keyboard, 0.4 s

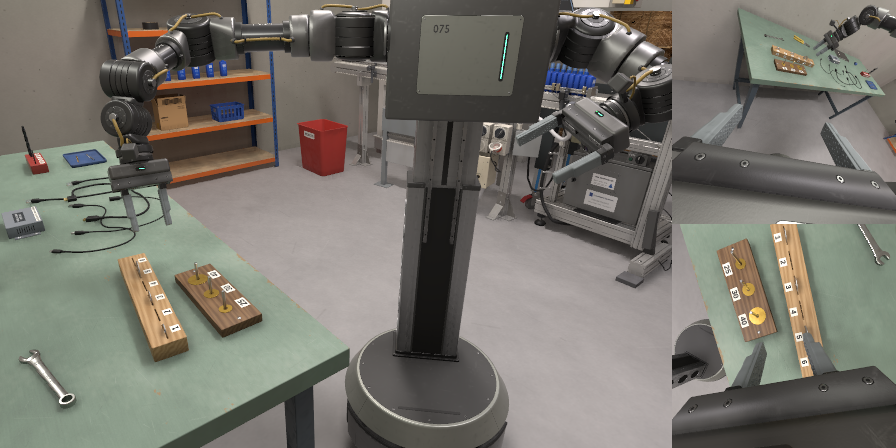R -371 394 845, 21 91 -36, -85 -1 -52, 52. L 356 233 775, -87 50 -6, -21 -27 94, 110. Camera 1375, 0 42 91, 100 0 0

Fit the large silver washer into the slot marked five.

R> d18 r22 w15 z19
